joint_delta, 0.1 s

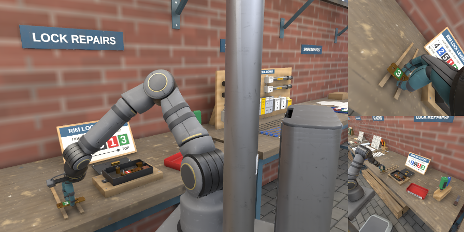R joints 31 36 52 114 -90 46 104, 520 55 922, 0 0 -100, 91 -42 1, 24, tips 13 21 104, 20 58 105, 6 57 106. Torso joints 573. Base. Camera -140 523 1352, 47 -86 -20, -88 -47 -3

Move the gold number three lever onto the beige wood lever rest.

R462540471489460526522485t501508498i499497499m499496498 B500500500
